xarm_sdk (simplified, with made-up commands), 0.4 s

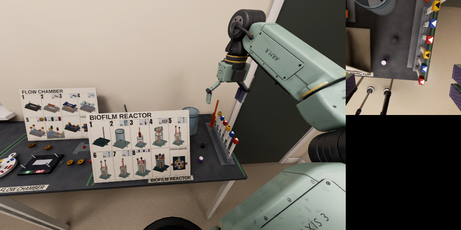R 656 -208 304, 0 0 -100, 14 -99 0, 120. Base. Camera 243 -1 543, 80 0 -59, 0 -100 0
arm.set_servo_cartesian([655.9, -207.6, 303.8, 179.8, 0.0, 7.9])
arm.set_gripper_position(850)
base.move(0.0, 0.0, 0.0)

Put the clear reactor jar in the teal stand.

arm.set_servo_cartesian([656.4, -207.3, 303.5, 179.8, 0.1, 7.9])
base.move(48.9, 72.2, -2.6)
